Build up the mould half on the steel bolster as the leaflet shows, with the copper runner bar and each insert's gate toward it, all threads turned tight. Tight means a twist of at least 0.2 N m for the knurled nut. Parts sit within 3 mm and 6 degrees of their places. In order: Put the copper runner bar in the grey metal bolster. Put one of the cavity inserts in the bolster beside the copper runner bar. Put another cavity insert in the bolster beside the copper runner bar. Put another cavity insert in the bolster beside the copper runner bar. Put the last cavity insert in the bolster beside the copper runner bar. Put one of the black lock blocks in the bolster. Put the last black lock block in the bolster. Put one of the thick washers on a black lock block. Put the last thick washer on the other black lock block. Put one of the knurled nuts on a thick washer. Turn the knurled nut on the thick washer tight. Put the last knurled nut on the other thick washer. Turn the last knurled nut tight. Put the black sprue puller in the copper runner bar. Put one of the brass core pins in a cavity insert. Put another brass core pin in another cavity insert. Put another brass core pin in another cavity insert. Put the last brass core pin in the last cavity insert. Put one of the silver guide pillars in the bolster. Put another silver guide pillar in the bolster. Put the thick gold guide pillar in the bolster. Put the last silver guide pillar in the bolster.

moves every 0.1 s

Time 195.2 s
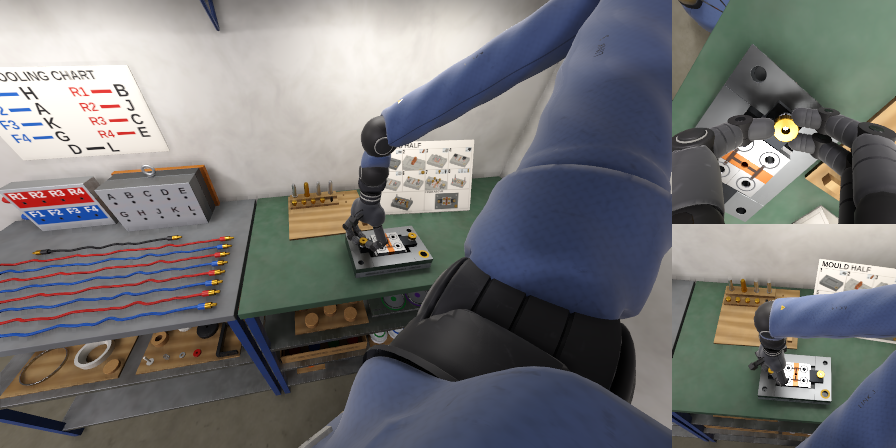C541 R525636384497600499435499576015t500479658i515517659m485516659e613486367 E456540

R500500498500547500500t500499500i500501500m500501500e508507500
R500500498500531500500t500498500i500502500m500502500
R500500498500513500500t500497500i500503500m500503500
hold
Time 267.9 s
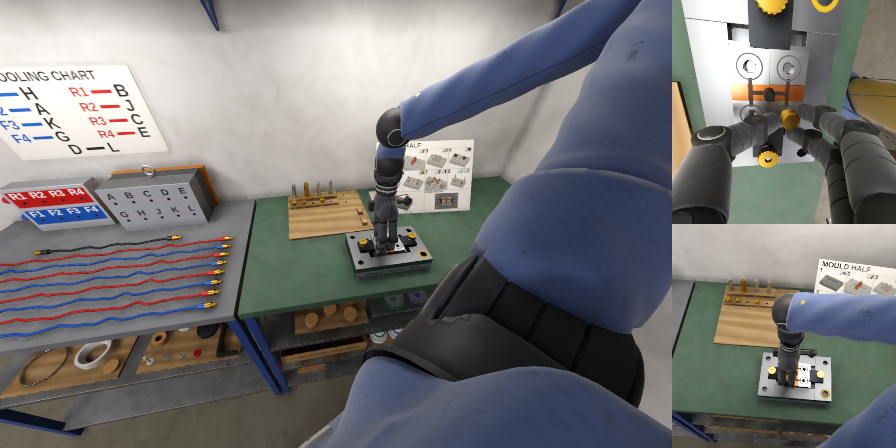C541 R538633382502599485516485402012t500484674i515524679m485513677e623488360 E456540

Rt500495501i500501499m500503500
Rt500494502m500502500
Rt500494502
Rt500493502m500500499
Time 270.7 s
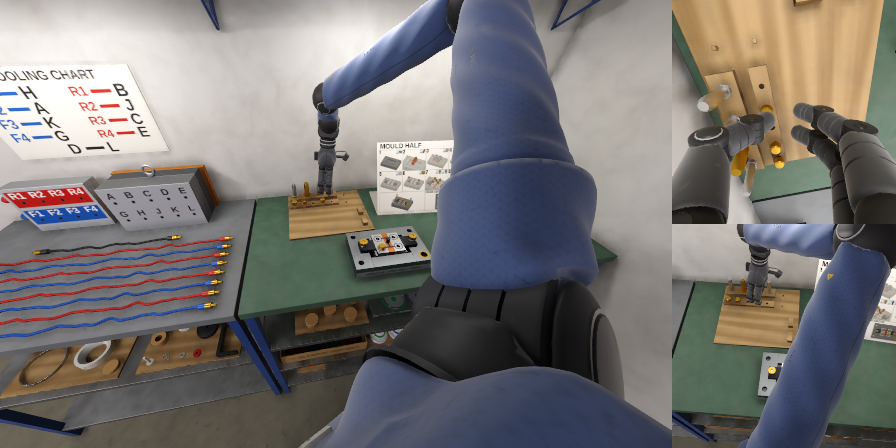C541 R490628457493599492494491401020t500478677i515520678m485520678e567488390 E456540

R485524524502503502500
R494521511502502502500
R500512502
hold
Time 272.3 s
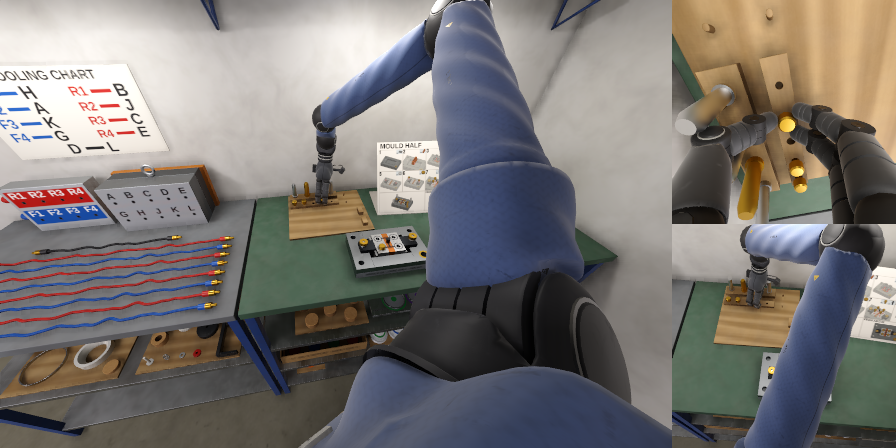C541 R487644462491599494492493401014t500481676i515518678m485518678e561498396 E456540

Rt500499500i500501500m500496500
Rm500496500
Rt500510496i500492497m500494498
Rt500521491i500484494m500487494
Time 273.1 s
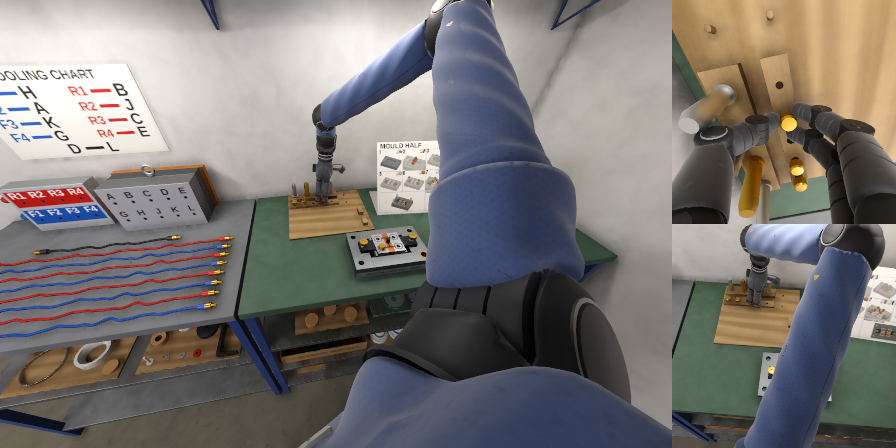C541 R487642462491599494492493401009t500485675i515518678m485514677e561498396 E456540

R500484498t500518492i500481493m500487495
R500483498500500499500t500517492i500483493m500488495
R499483499t500518492i500482493m500487495
R499484499t500521490i500480492m500485494
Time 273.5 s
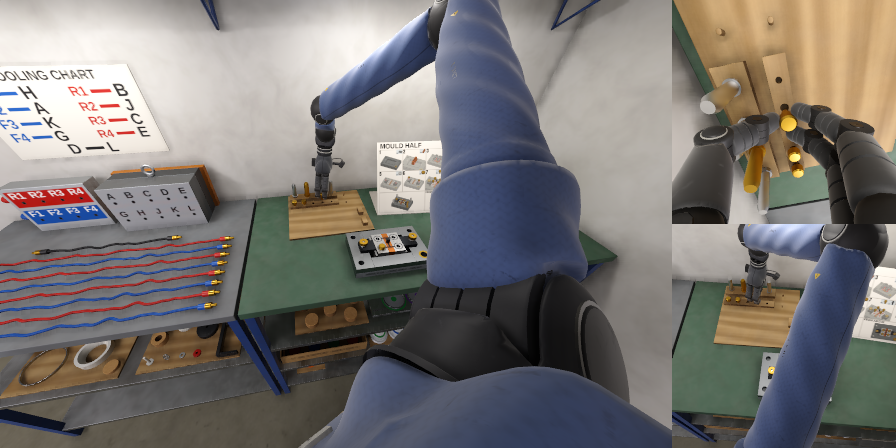C541 R486636462491599494492493401009t500484676i515517678m485514677e562494394 E456540

R501490499t500523488i500478490m500483492
Rt500525487i500477489m500483492
Ri500476489m500482492
R500498498
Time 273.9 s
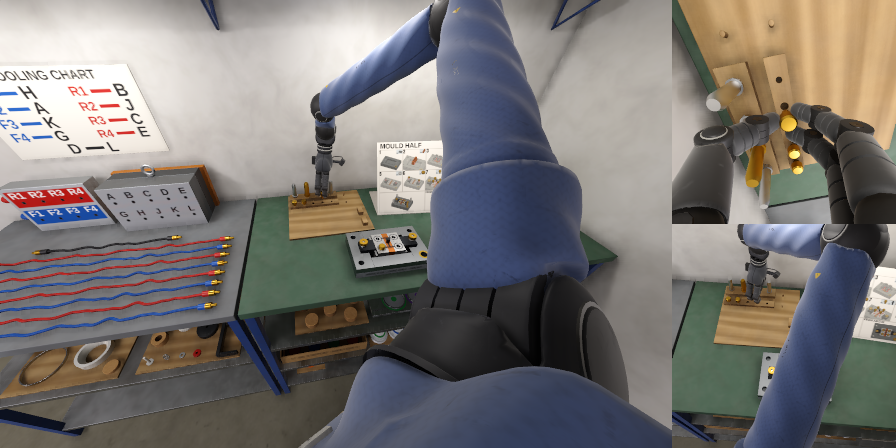C541 R487635462491599494492493401008t500485675i515517678m485513676e562493393 E456540

R500496497
R504490493
R510484487
R520481476
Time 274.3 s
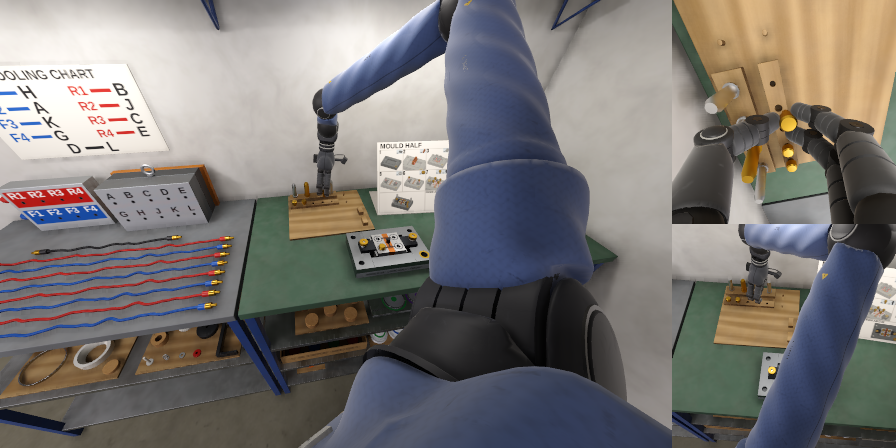C541 R490631459491599494491493401008t500485675i515517678m485513676e565491391 E456540

R528481466500500499500
R534483460499501499500
R534486459
R535489458498500498500
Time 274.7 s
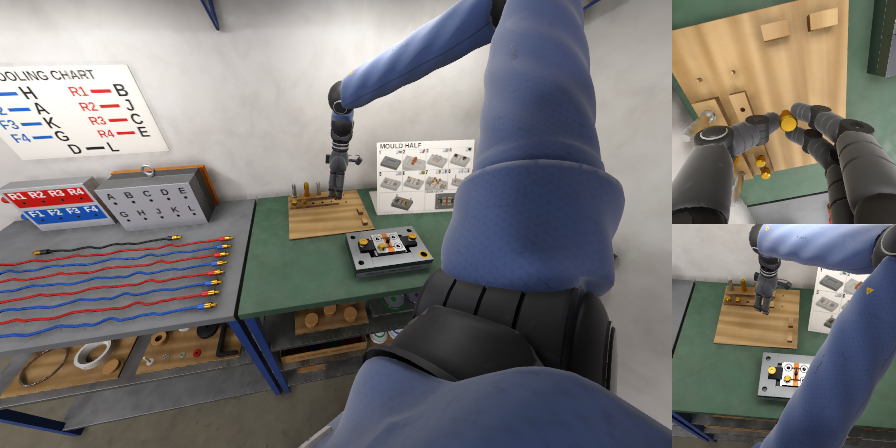C541 R502625445492599494490493401008t500485675i515517678m485513676e584487384 E456540

R535490459
R534491459
R534492459498500498500
R534492460e530495478
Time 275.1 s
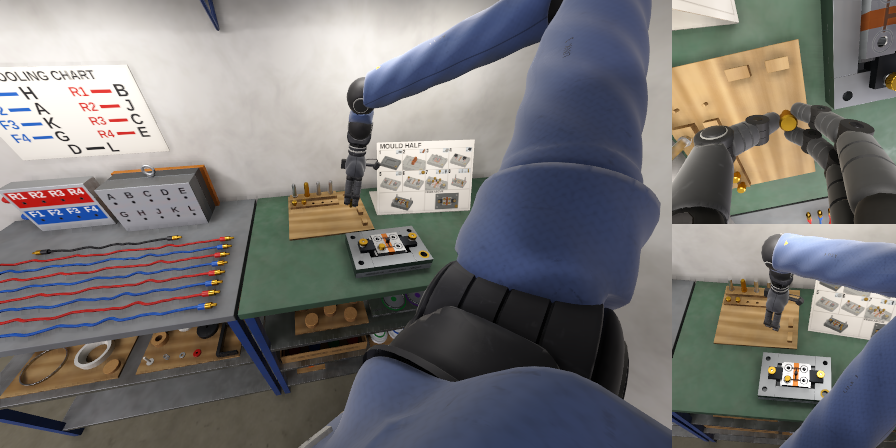C541 R518622426493600493491492401007t500485675i515517678m485511676e602486374 E456540

R534493461499500498500i500475489m500485494e523485474
R534494460499500498500e524486473
R533494459e527492473
R535496459498500498500
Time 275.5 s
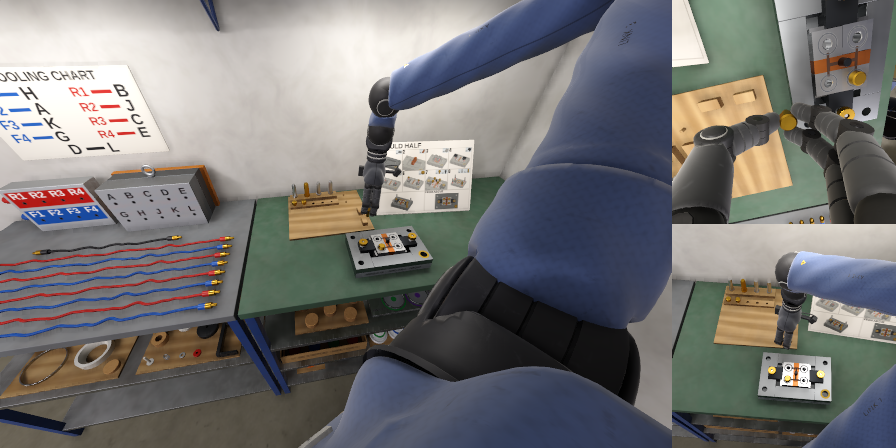C541 R532620410495600492490492401007t500485675i515517678m485511676e615481362 E456540

R536497459
R536499458
R535500458499500498500
R533505460e518492471
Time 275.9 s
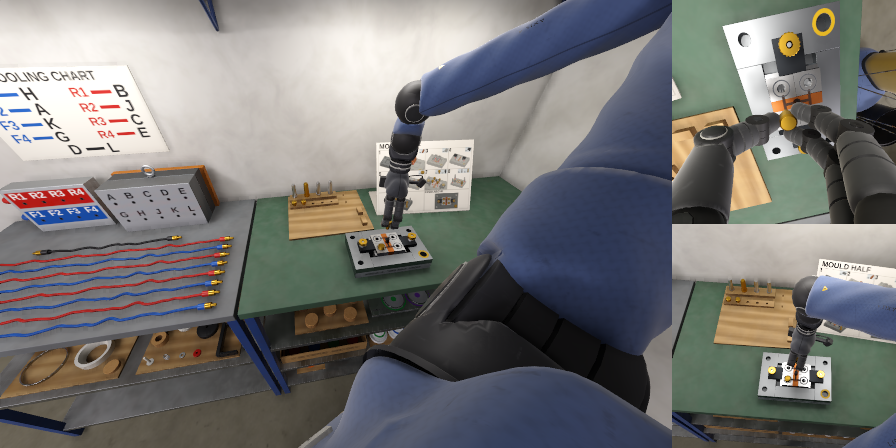C541 R545620395496600492490491401007t500485675i515517678m485511676e627479347 E456540

R530511465498500498500
R521516475e515510491
R509518488e513520504
R502514497t500524488i500475488m500487494
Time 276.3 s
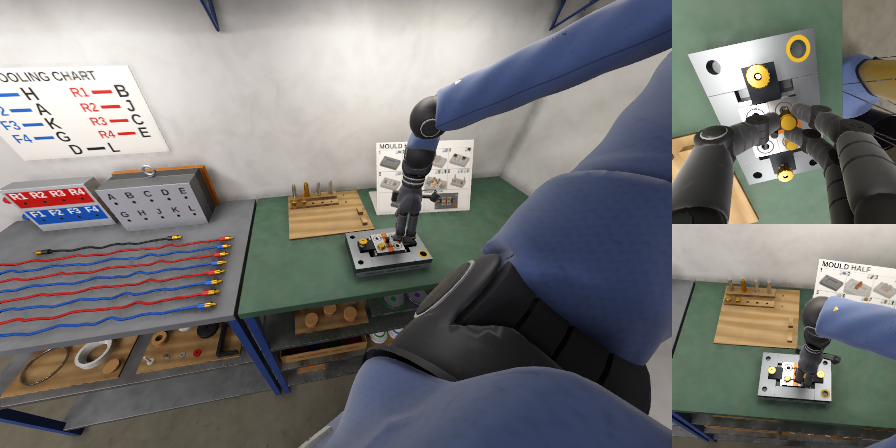C541 R554628385497599490490490401007t500485675i515517678m485511676e634481342 E456540

Rt500519492i500479491m500492497
Rt500518492i500480491m500493497
Rt500517493
R500498498m500493497
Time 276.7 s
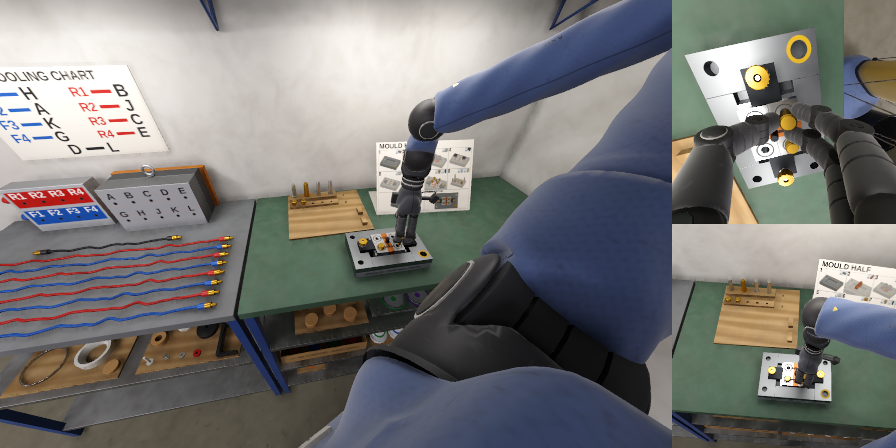C541 R554628384498599490490490401007t500485676i515517678m485511676e634483343 E456540

R499500498500500498500
R497501498499500496500
R496503498
R497504499499500498500
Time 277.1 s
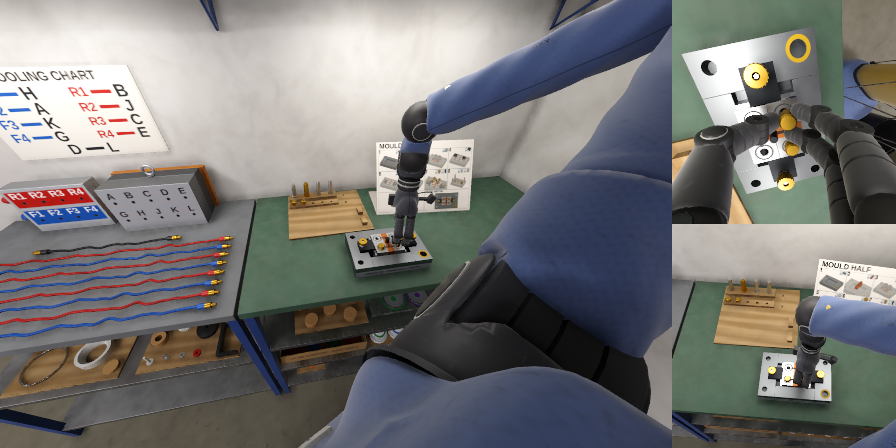C541 R553629384501599489490489401007t500485676i515517678m485511676e631483347 E456540

R498504498500500499500
R499503498
R500503498t500519491i500479491
Rt500522489i500477489m500490496
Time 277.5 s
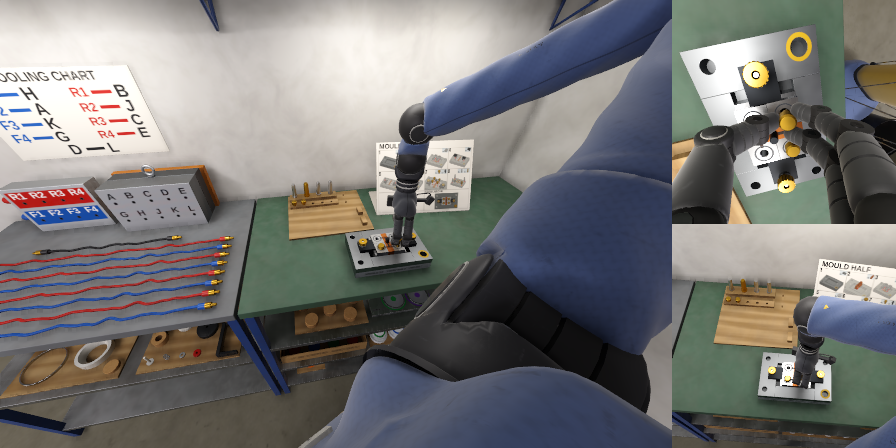C541 R553631385502599489489489401007t500485676i515517677m485511676e631484349 E456540

Rt500525487i500475488m500488495
Ri500474488
hold
R500500498
R500496498
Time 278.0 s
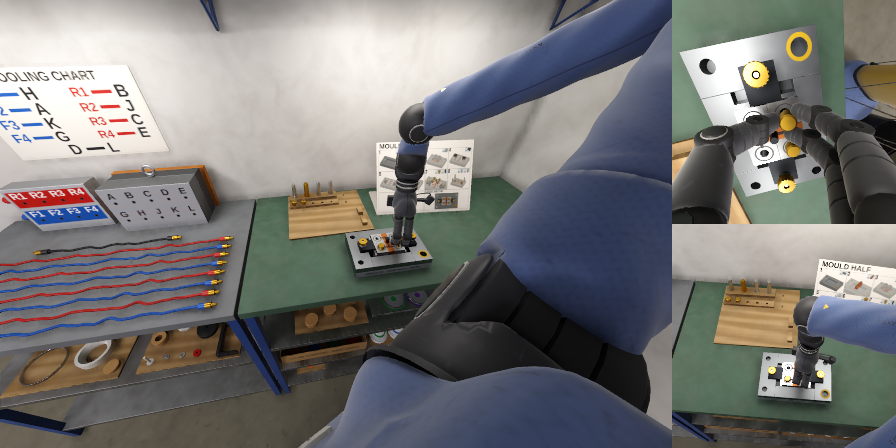C541 R553631384502599488489489401007t500485675i515517677m485511676e630484349 E456540

R501493498
R503491498
R503492499
hold
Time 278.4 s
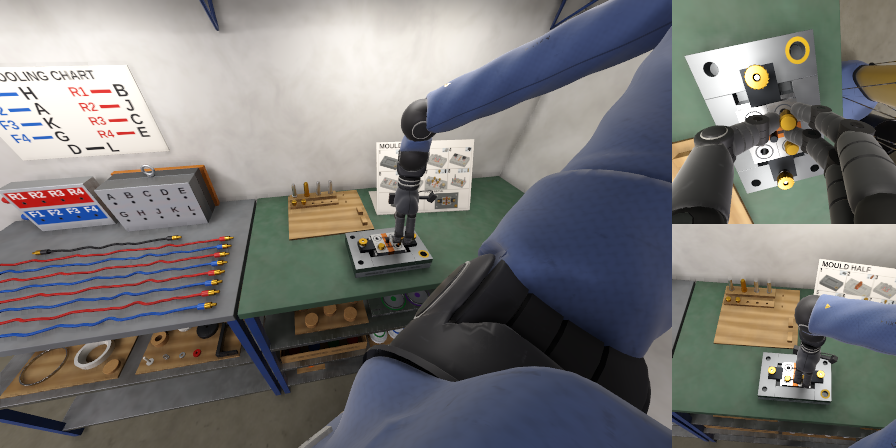C541 R554628384502599489489489401007t500485675i515517677m485511676e631482346 E456540

hold
hold
hold
R500500498503500501500
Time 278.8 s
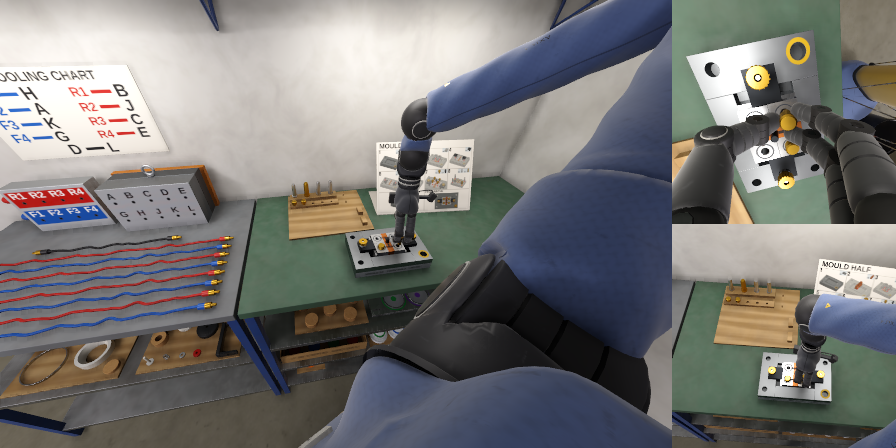C541 R554628384502599489489489401007t500485675i515517677m485511676e631482346 E456540

R499502498505500502500
R498503497504500502500
R498504498
R498505499
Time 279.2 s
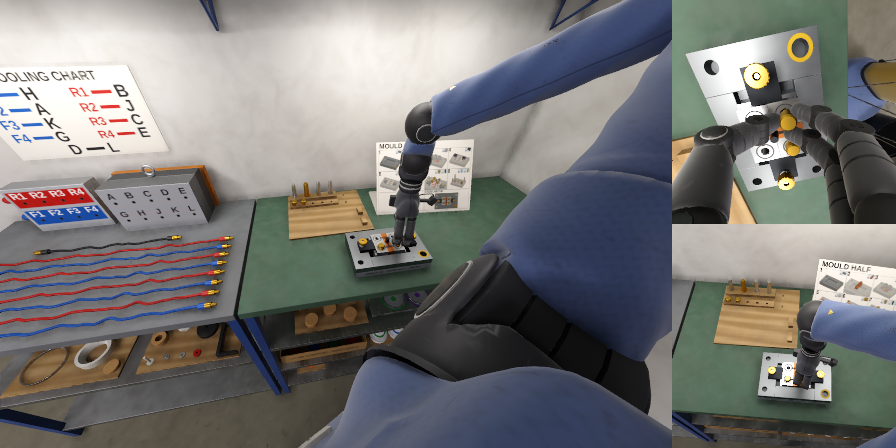C541 R553630384500600493490493401007t500485675i515517677m485511676e633484345 E456540

R499505499
hold
hold
hold
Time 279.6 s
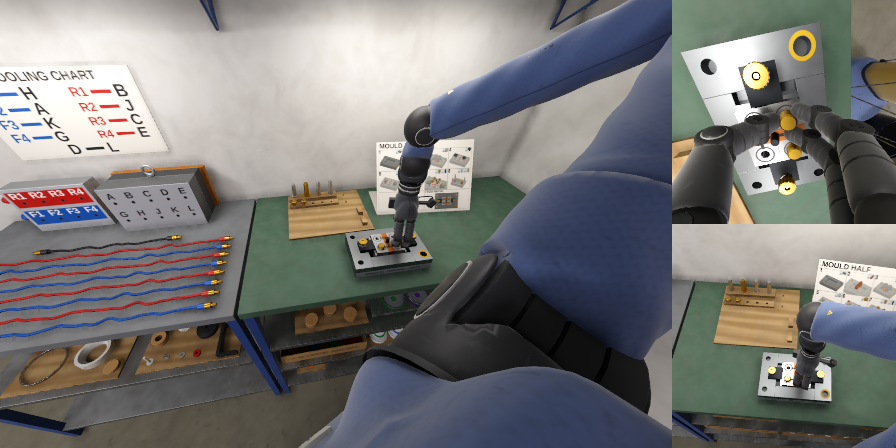C541 R553632384500600493490493401007t500485675i515517677m485511676e633485346 E456540

R499500498i500473487m500489496
R499503498
hold
hold
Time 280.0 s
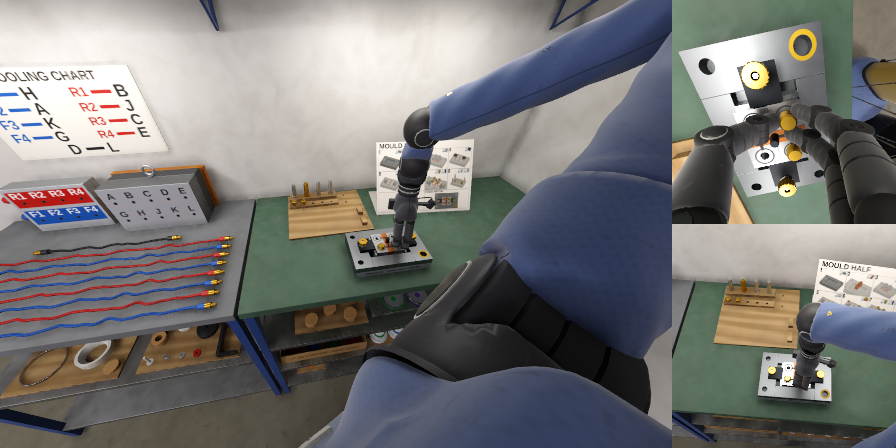C541 R553633384500600494490494401007t500485675i515517677m485511676e633486346 E456540

hold
Rt500513495i500486495m500494498
R500499499t500501500i500499500m500499500
Rt500499500i500501500m500502500
Rt500497500i500502500m500503500
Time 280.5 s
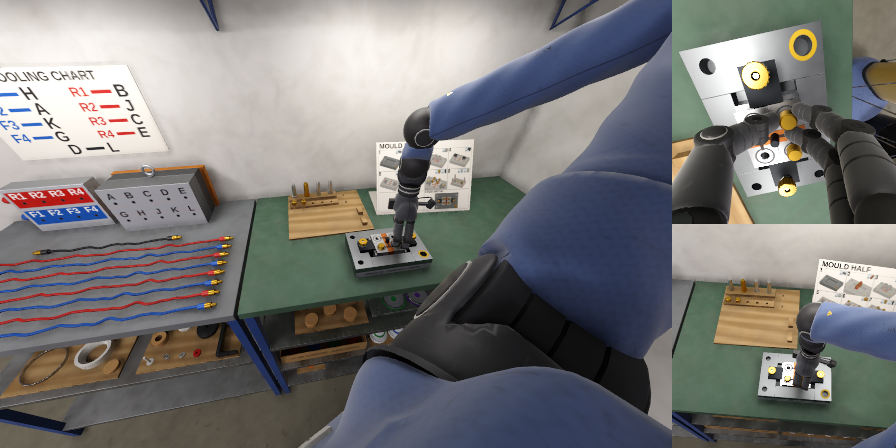C541 R553633384500600494490494401009t500484676i515519678m485512677e633486347 E456540

Rt500496499i500503499m500504499
Rt500497500m500503500
Rt500497500m500503500
Ri500499500
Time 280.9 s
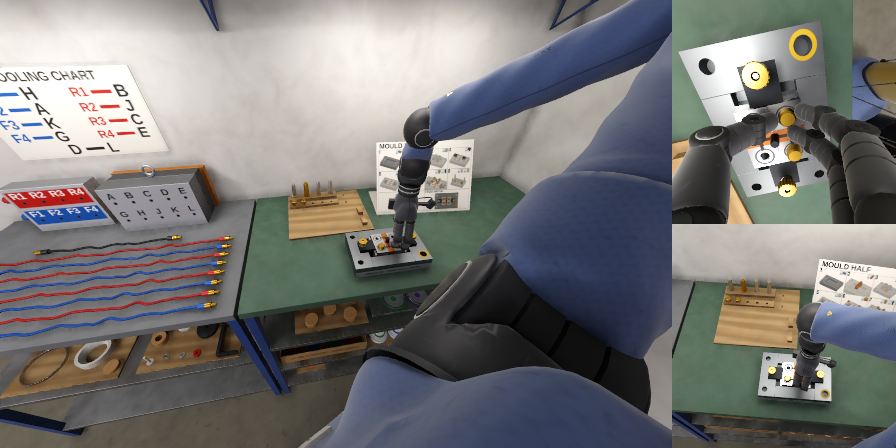C541 R553633384500600493490494401015t500481675i515522677m485516677e633486347 E456540

Rt500497501m500501500
hold
Ri500499500
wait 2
R500489498
R499479499500501500500t500497501
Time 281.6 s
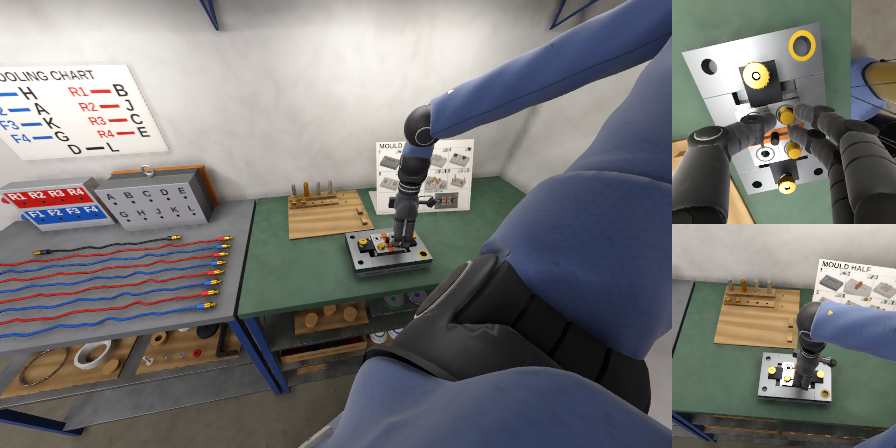C541 R553631384500600493490493401017t500479676i515521678m485516677e633485345 E456540

R494469502501507500500t500499500m500503500
R486466507501514499500t500498500i500502500m500505501
R474471517501521499500m500505501e487495511
R463481527501525499500m500504501e479502528
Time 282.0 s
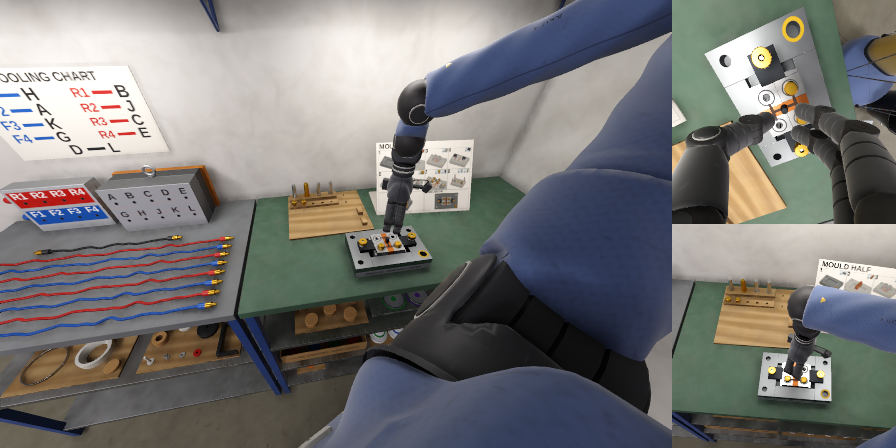C541 R545618390499600496467496406022t500477676i515522678m485521677e630480344 E456540

R458491530502526498500t500499501e476511539
R457497530502526499500e483530544
R461499526502523500500e490540542
R466499522502521500500e488535536
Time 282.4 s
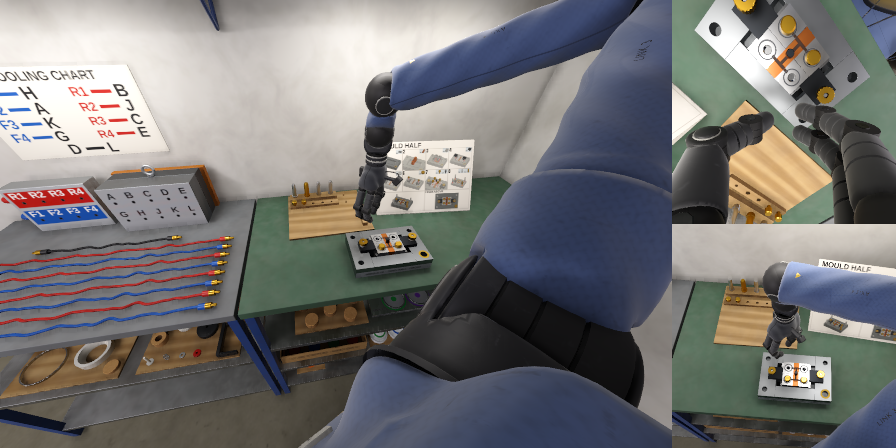C541 R528617402500600498436498423024t500476677i515522678m485522678e622489361 E456540

R469499520502519500500e480519530
R467500520502519500500e473505525
R466499522503520500500
R465500524503521500500
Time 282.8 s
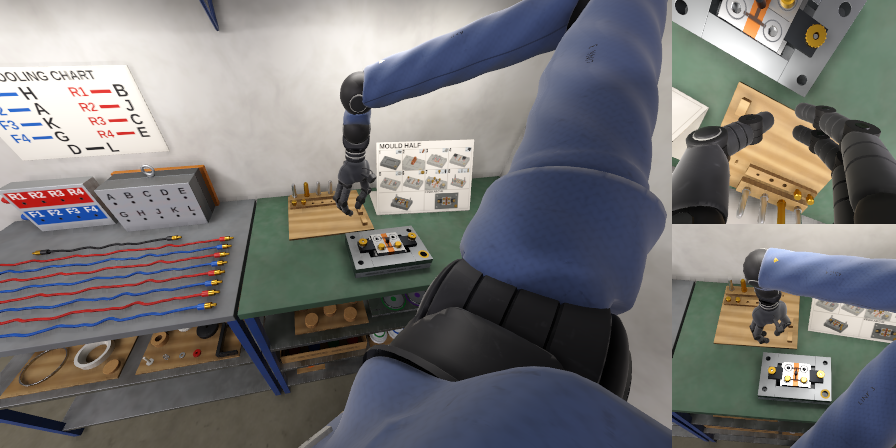C541 R514617412501600500416501445024t500476677i515522678m485522678e609490372 E456540

R463501526503523501500
R461502528503524501500
R459502529503526502500
R456503531503527502500
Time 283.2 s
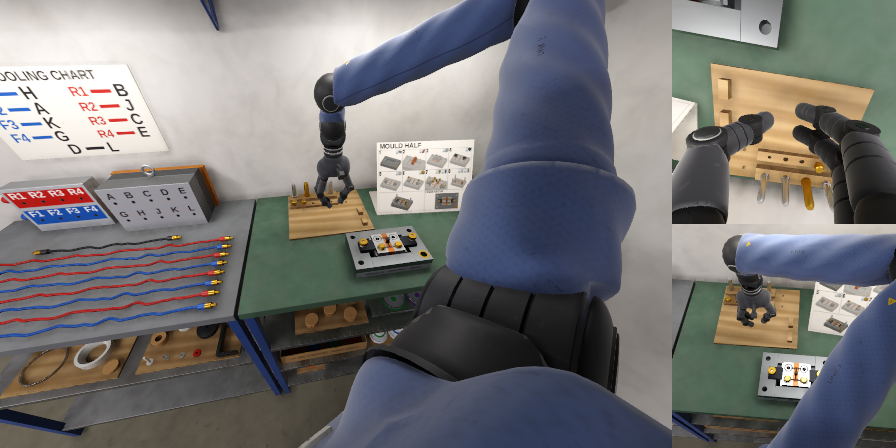C541 R500619423501600503403502474024t500476677i515522678m485522678e591487381 E456540

R455504531503527502500
R455505531503527502500
R456506531503527502500
R456506531504527502500
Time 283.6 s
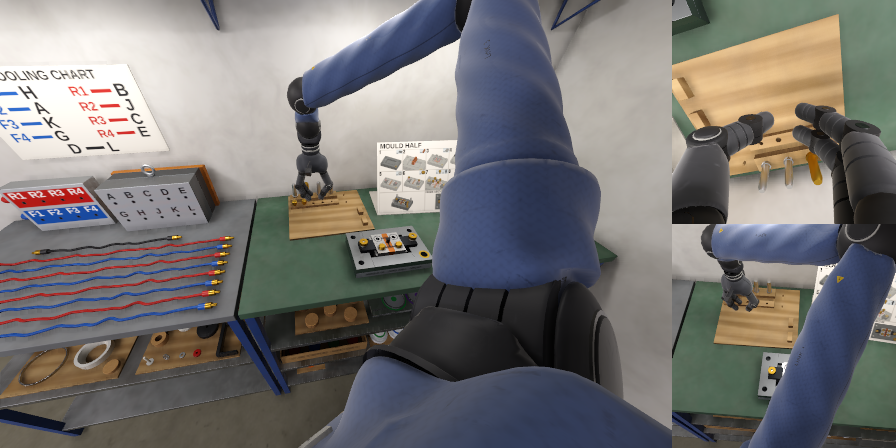C541 R481622437502600505401501514024t500476677i515522678m485522678e569487389 E456540

R456507531504528503500
R456509531504528503500
R459515530504527503500
R463520526504525503500
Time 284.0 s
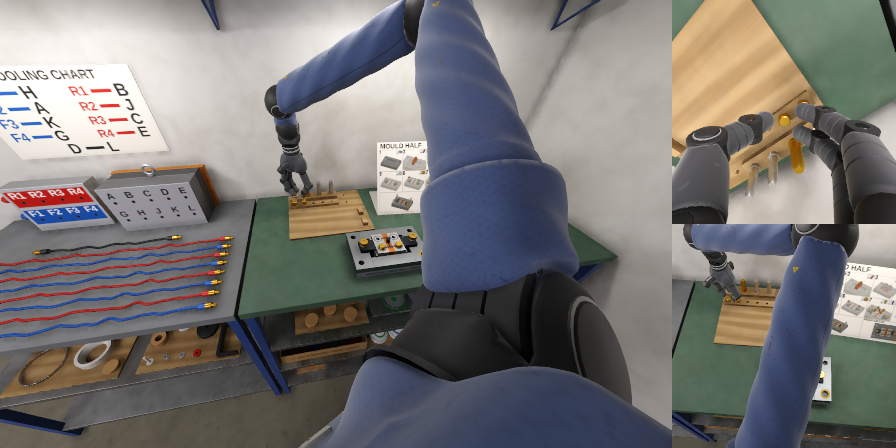C541 R461628452502600509418497557024t500476677i515522678m485522678e549492395 E456540

R476522517503518503500
R489519507502511502500
R498511502
hold
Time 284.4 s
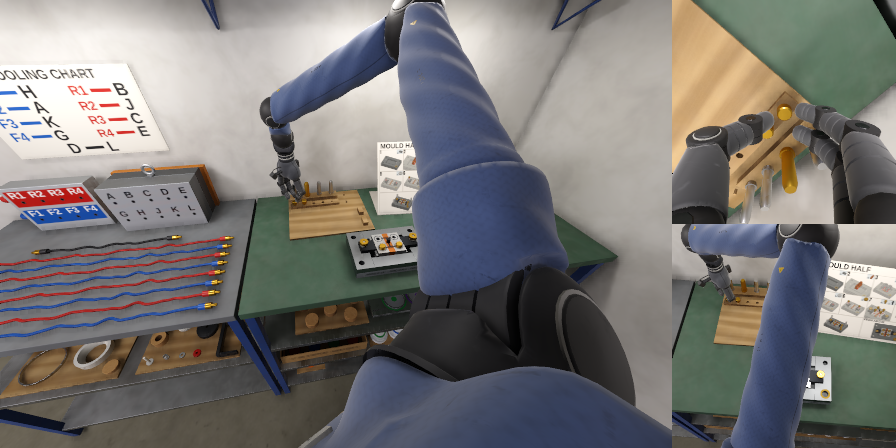C541 R456636455502599510427494568024t500476677i515522678m485522678e541499398 E456540

R501498498501500501500
hold
R500498499
hold
